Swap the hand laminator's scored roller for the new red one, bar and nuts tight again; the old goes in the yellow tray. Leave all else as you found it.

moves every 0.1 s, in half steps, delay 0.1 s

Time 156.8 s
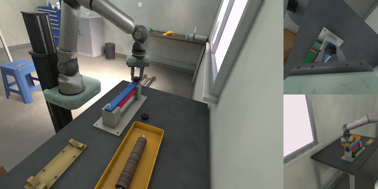C533 R504590424500600500600500509035e423501450

R501500502500610500500
R501500502500608500500
R501500502500608500500
R501500502500604500500
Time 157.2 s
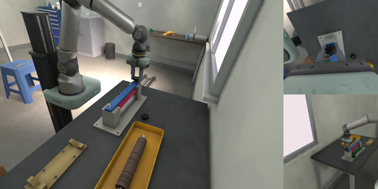C533 R504590424500600500574500432035e423501451

R501500502500592500500
R501500502500566500500
R501500502500530500500
hold
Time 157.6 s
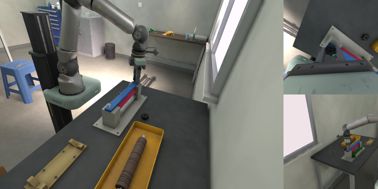C533 R504590424500600500524500403035e423501452

hold
R500500500500500500512
hold
R500500500500494500500
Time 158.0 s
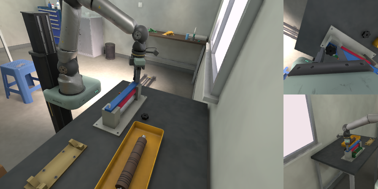C533 R504590424500600500522500403047e423501452

R500500500500464500500
R500500500500432500500
R500500500500408500500
R500500500500396500500
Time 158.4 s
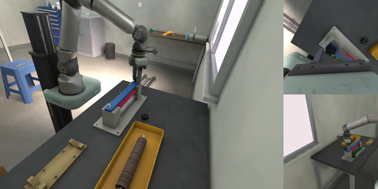C533 R504590424500600500548500412047e423501451

R500500500500392500500
R500500500500392500500
R500500500500390500500
R500500500500390500500
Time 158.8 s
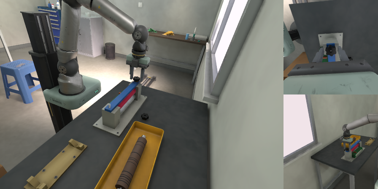C533 R504590424500600500597500474047e423501450

R500500500500390500500
R499500498500390500500
R500500500500392500500
R500500500500392500500
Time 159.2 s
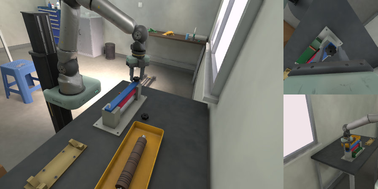C533 R504590424500600500584500555047e422501450

R500500500500390500500
R500500500500390500500
R500500500498390501500
R500500500498392501500
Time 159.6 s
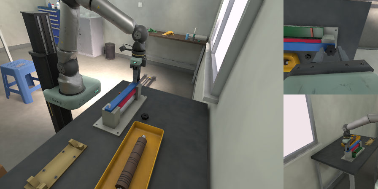C533 R504590424501600500505500600047e422501448

R500500500501390502500
R500500500501390502500
R500500500500390500500
R500500500500390500500
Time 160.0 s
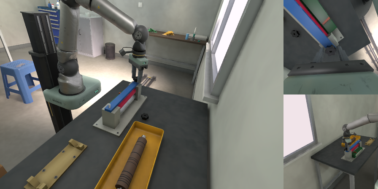C533 R504590424500600500429500571047e422501447

R500500500500392500500
R500500500500392500500
R500500500500390500500
R500502500500392500500
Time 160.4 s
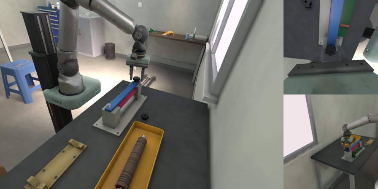C533 R504590424500600500400500506047e422501447

R500500500500402500500
R500500500500418500500
R500500500500452500500
hold
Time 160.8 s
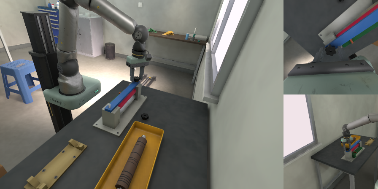C533 R504590424500600500422500437047e422501446

hold
R500500500500500500460
R500500500500500500460
R500500500500500500465
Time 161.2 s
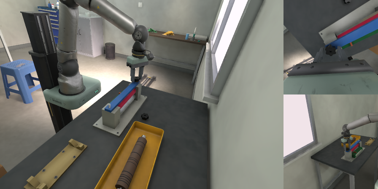C533 R504590424500600500427500431035e422501446

hold
R500500500500506500500
R500500500500536500500
R500500500500568500500
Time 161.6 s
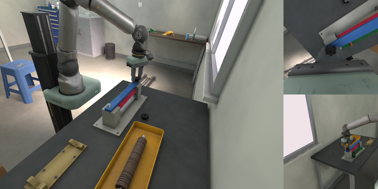C533 R504590424500600500420500440035e422501446

R500500500500592500500
R500500500500604500500
R500500500500608500500
R500500500500610500500
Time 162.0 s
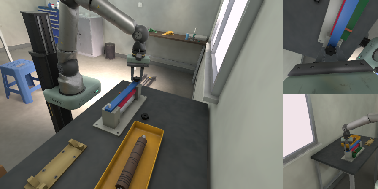C533 R504590424500600500401500512035e422501447

R500500500499610498500
R500500500499608498500
R500500500500608500500
R500500500500610500500
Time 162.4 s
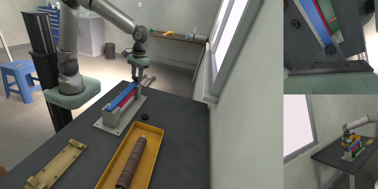C533 R504590424500600500434500575035e422501447

R500500500499610498500
R500500500500610500500
R498500501500610500500
R498500501500610500500
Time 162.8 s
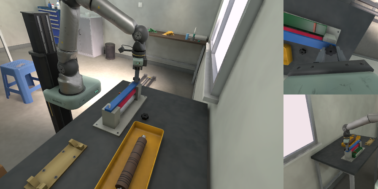C533 R504590424500600500512500599035e423501448

R498500501500610500500
R498500501500610500500
R498500501500610500500
R498500501500608500500
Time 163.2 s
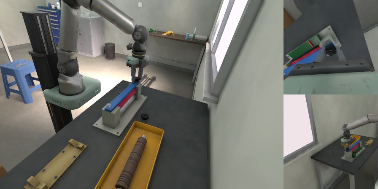C533 R504590424500600500587500549035e423501450

R501500502500610500500
R501500502500610500500
R501500502500610500500
R501500502500610500500
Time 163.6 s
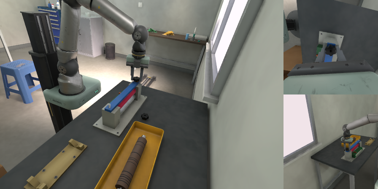C533 R504590424500600500595500468035e423501450

R501500502500610500500
R501500502500606500500
R501500502500598500500
R501500502500582500500
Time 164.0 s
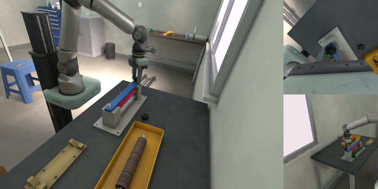C533 R504590424500600500551500414035e423501451

R501500502500548500500
R500500500500516500500
hold
hold
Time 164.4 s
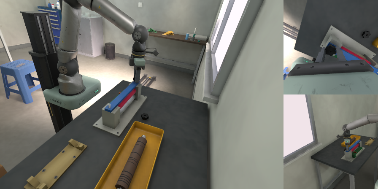C533 R504590424500600500523500403035e423501452

R501500502500500500512
hold
R500500500
hold
R499500498500480500500
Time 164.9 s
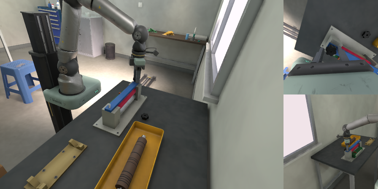C533 R504590424500600500523500403047e423501452

R500500500500448500500
R500500500500420500500
R500500500500402500500
R500500500500394500500
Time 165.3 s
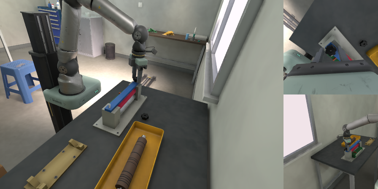C533 R504590424500600500563500422047e423501451

R500500500500390500500
R500500500500390500500
R500500500500390500500
R500500500500390500500
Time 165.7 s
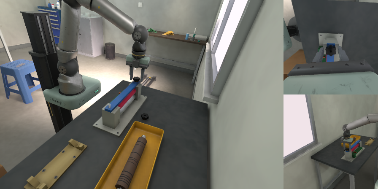C533 R504590424500600500599500484047e423501450

R500500500500390500500
R500500500500392500500
R500500500500392500500
R500500500498390501500
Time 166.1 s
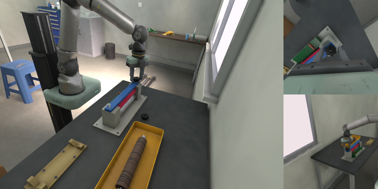C533 R504590424501600500578499563047e422501449

R500500500498390501500
R500500500500390500500
R500500500501390502500
R500500500500392500500
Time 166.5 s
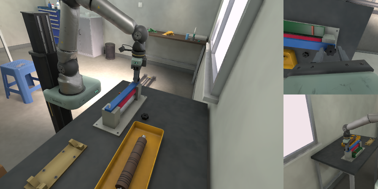C533 R504590424500600500495500600047e422501448

R500500500500392500500
R500500500500390500500
R502500499500390500500
R500500500500392500500
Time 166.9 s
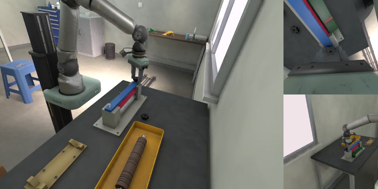C533 R504590424500600500422500563047e422501447

R500500500500392500500
R500500500500390500500
R500500500500390500500
R500500500500396500500
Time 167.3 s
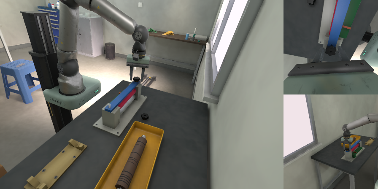C533 R504590424500600500400500495047e422501446

R500500500500408500500
R500500500500436500500
R500500500499470498500
hold
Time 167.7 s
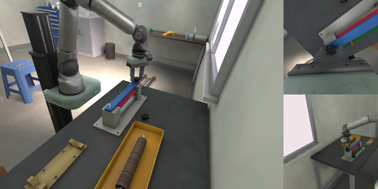C533 R504590424500600500425500434047e422502446

R500500500500500500500
R500502500500502500460
R500500500500500500460
R500500500500500500460
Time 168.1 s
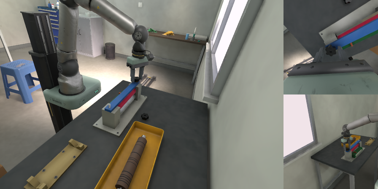C533 R504590424500600500427500432045e421501446

R500500500500500500490
R500500500500520500490
R500500500500552500490
R500500500500578500500
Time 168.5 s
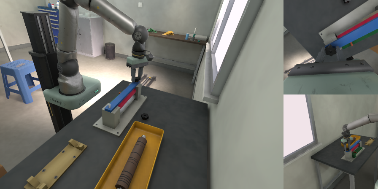C533 R504590424500600500420500440035e422501446

R500500500500592500500
R500500500500598500500
R500500500500600500500
R500500500500600500500
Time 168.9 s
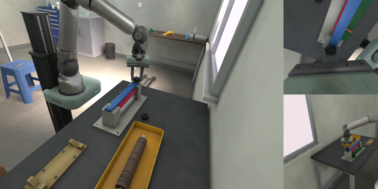C533 R504590424500600500400500507035e422501447

R500500500500600500500
R500500500500600500500
R500500500500600500500
R500500500500600500500
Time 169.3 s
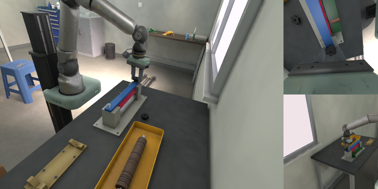C533 R504590424500600500433500574035e422501448

R500500500500600500500
R500500500500600500500
R500500500500600500500
R500500500499600498500
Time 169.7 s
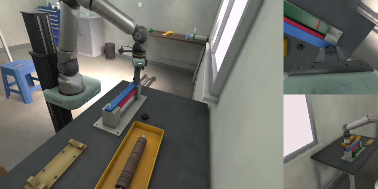C533 R504590424500600500503500600035e423501448

R500500500499600498500
R500500500500600500500
R500500500500602500500
R500500500500596500500
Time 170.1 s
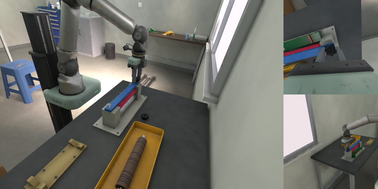C533 R504590424500600500563500578035e423501449

R500500500500588500500
R500500500500574500500
R500500500500560500500
R500500500500540500500
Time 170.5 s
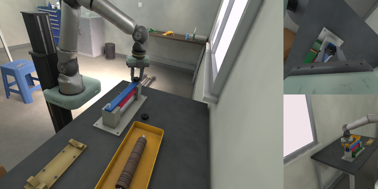C533 R504590424500600500597500525036e423501450

R500500500500518500500
hold
hold
R500500500500504500519
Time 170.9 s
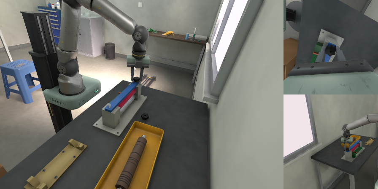C533 R504590424500600500600500509034e423501450

hold
hold
hold
R500498500500498500500
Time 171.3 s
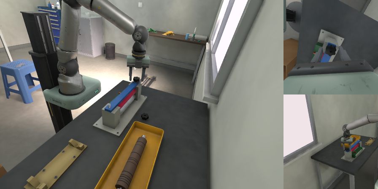C533 R504590424500600500600500508053e423501450

R500484500500478500500
R501468497500452500500
R503456489500428500500
R507454477500414500500
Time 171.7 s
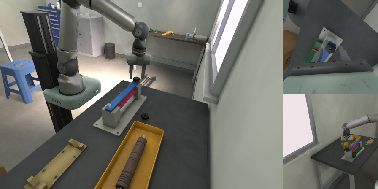C533 R504584423500600500591500540053e422501450

R514470458500408500500
R521490441500406500500
R523500434500404500500
R523502434500404500500
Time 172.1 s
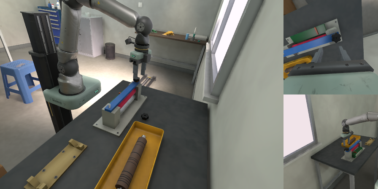C533 R508580413500600500551500586053e425502447

R521502434500406500500
R522502432500406500500
R523502434500404500500
R521504434498404501500
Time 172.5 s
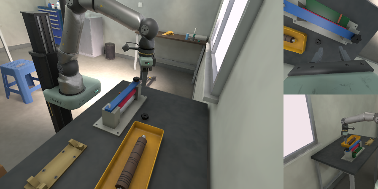C533 R513581396500600501471499596053e434507437

R521508434497406499500
R520518439500406500500e521526447
R517536448500404500500
R513552460499404498500
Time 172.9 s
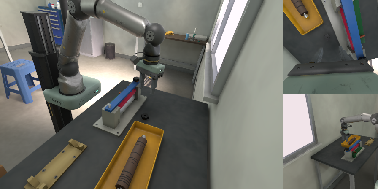C533 R516584384500600500420500560053e438511429

R508562479500406500500
R503566491500410500500
R501566497499422498500
R498562501499440498500
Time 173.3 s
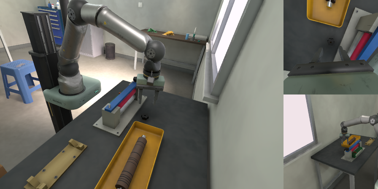C533 R518599380500600500401500488053e440516419

R500550500500466500500
R501534502
R500518500
hold
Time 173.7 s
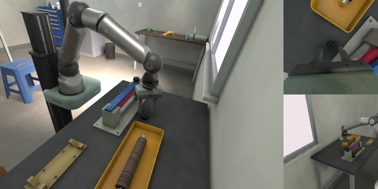C533 R518608380500600500404500473053e441518417

hold
hold
R500522500500500500497
R500544500500498500496
R500548500
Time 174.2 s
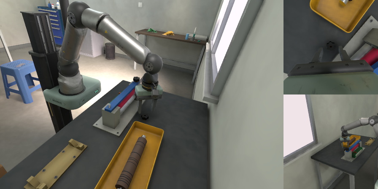C533 R518611380500600500404500473049e442519416

R500538500
R500522500
hold
hold
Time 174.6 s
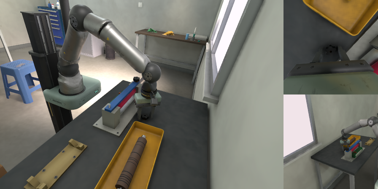C533 R518618380500600500404500473049e444521414

R500500500500500500460
R500500500500500500460
R500500500500500500465
hold
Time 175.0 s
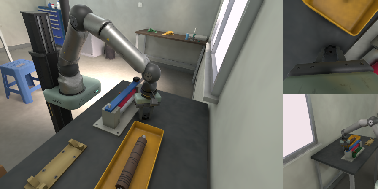C533 R518618380500600500404500473035e444520414

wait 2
R500478500
R500454500
R500430500
R500414500
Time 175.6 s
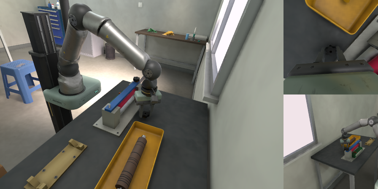C533 R518613380500600500404500473035e442519416

R498404501
R493404498
R475412489
R455426479
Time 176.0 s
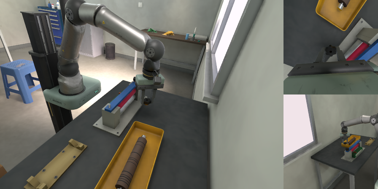C533 R517592380500600500404500473035e438515419

R433452469
R418480461
R411494459
R411498459
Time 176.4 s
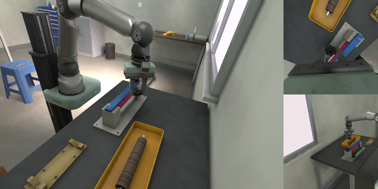C533 R501581372500600500404500473035e426508423

R411500459
R416504460500502500500
R438516471
R468526485
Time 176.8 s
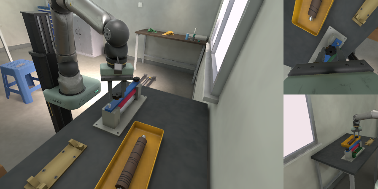C533 R482582364501600500404501474035e418505426

R487520494
hold
R500500500
hold
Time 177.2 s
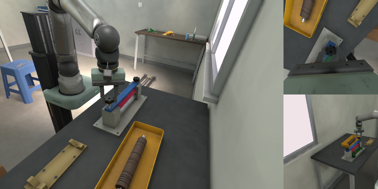C533 R479585363500600500404500473035e417505425

hold
R501502497
R501504497
R499506498
R500506500
R500508500
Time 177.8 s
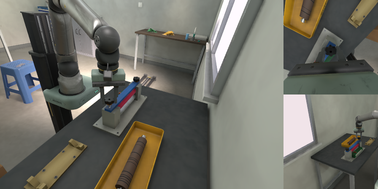C533 R479586362500600500404500474035e418506425

R500508500
hold
R500502500
hold
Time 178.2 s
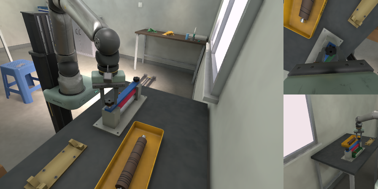C533 R479587362500600500404500473035e418506425

hold
R500506500
R500512500500506500500
R500510500500534500500
R500504500500568500500
